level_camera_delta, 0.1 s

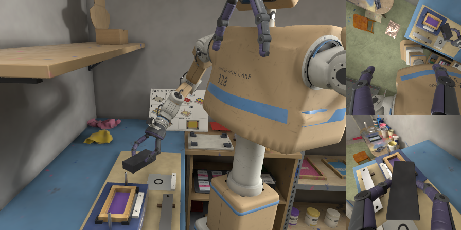R -114 451 803, -46 63 -62, -80 0 59, 50, tips 0 -33 145, 0 34 146. L 129 20 487, 0 100 0, -39 0 92, 126, tips 0 75 146, 0 -74 147. Base. Camera 644, 1 33 95, 100 -2 0

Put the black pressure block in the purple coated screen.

R483488467501480499486t500526491i500460485 L500500500500500500500 B500500500
